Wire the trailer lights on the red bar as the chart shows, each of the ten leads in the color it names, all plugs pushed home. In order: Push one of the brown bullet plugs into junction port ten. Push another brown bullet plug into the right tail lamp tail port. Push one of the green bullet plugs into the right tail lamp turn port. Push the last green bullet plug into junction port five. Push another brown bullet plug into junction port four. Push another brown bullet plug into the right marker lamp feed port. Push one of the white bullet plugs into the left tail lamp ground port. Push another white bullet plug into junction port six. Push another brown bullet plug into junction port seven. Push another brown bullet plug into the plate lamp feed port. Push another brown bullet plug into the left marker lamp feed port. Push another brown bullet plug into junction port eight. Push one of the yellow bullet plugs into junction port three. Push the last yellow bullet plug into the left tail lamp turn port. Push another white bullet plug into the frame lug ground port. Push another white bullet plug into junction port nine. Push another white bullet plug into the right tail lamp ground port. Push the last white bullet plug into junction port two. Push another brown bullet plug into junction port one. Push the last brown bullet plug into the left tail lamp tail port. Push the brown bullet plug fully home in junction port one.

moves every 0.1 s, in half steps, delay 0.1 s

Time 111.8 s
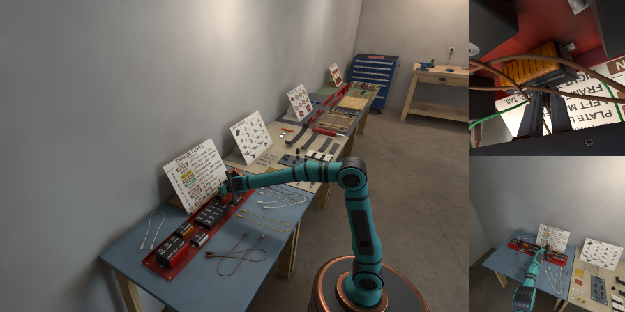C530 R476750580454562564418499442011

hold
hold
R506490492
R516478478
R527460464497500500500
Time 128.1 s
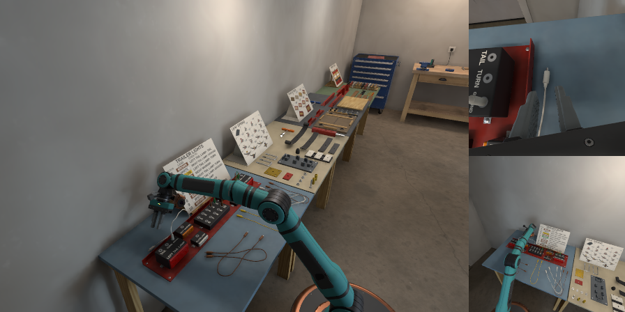C530 R401742492477576439406500535023

R499510488
R495522476500496500507
R490538463500494500500
R487548455500490500500
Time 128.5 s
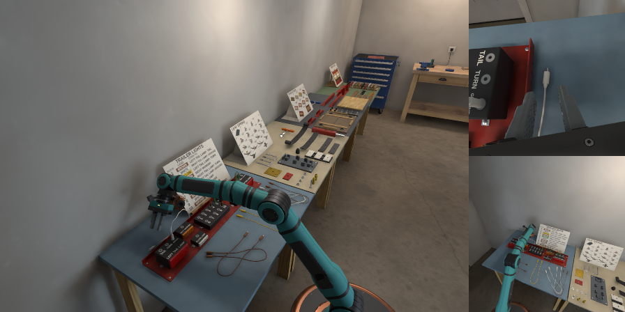C530 R401744491478575438406500534030

R487556450500490500500
R488556453501490502500
R491552460
R494544471500496500500
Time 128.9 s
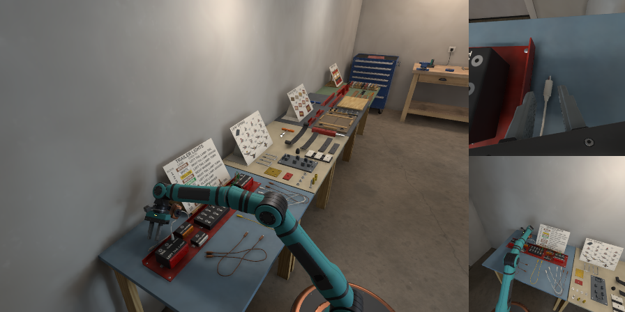C530 R398754483481575437404500529030

R496534479
R499524487
R500512493
hold
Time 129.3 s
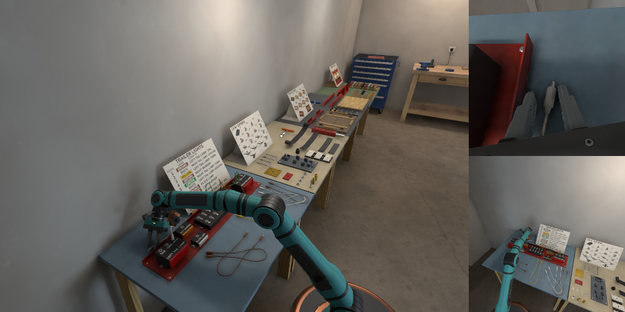C530 R397761479483575437404500527030

hold
R501500497500500500470
hold
hold
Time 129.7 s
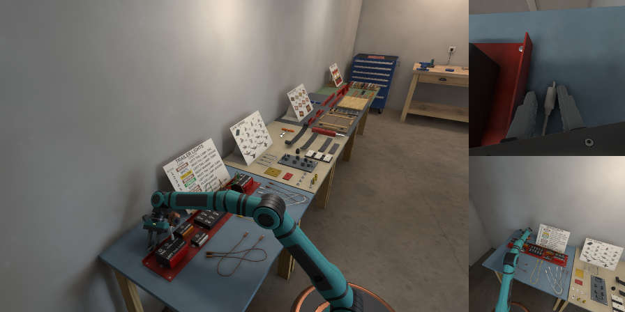C530 R397761478482575437404500527018

hold
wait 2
R504476500
R504450502503500501500
R505414504514496508500
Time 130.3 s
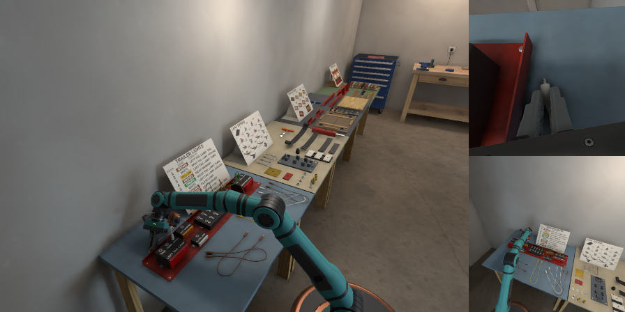C530 R397761478482575437404500527011

R507392508527492514500
R514376510542486518500
R526366516554480519500
R551376524559474518500
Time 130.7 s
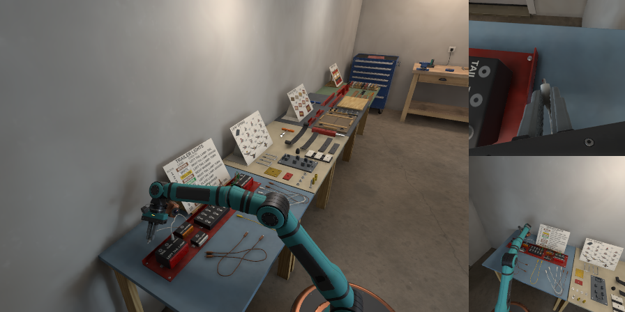C530 R398744480480582446403491522011

R579392532560468514500
R608422540557464510500
R629446544553460507500
R640468546546456507500
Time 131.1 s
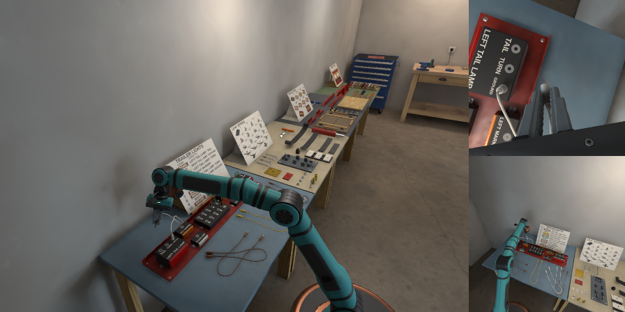C530 R409725485479594474403478498011

R644478546542452507500
R646482546537450511500
R646484545535452514500
R645482546536454519500
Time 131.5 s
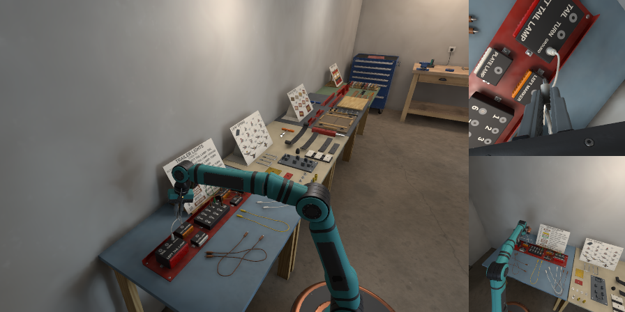C530 R434721494478597493409477465011

R643486546539456524500
R637496546544460531500
R626516549551464535500
R590552548557470537500
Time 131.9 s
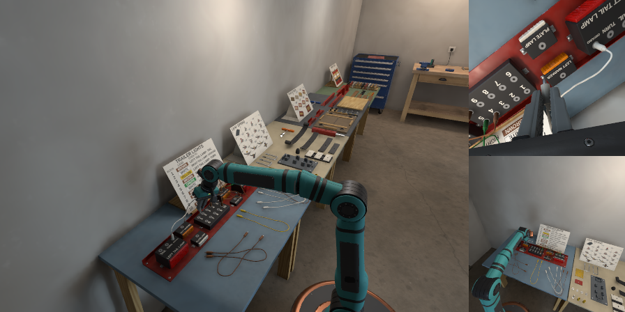C530 R459719502464593507426477436011

R550588545560474535500
R507608538558482530500
R478608531552486525500
R462590524536490517500
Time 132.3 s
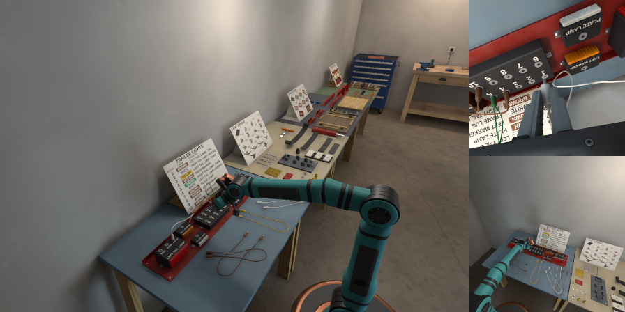C530 R470731511443577529443489419011

R456570522522494511500
R458542521510498505500
R466520519
R479504513
